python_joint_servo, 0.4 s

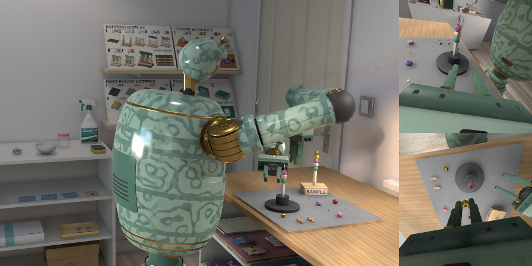R joints 122 33 -101 111 141 -103 111, 429 -120 180, 0 0 -100, 6 100 0, 18. L joints 81 25 -88 74 -60 93 -123, 435 4 83, -60 -72 -35, -78 63 1, 34. Torso joints 311. Base. Camera -724 -1394 590, 51 84 -19, 86 -51 3
right.servo_j([2.122, 0.582, -1.770, 1.938, 2.459, -1.794, 1.932])
right.gripper.move(0.018)
left.servo_j([1.410, 0.444, -1.544, 1.284, -1.044, 1.617, -2.149])
left.gripper.move(0.034)
torso.move(0.311)
base.move(0.000, 0.000, 0.000)

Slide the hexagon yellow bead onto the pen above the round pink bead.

right.servo_j([2.198, 0.529, -1.759, 1.976, 2.539, -1.773, 2.033])
right.gripper.move(0.014)
left.servo_j([1.410, 0.444, -1.544, 1.284, -1.044, 1.616, -2.149])
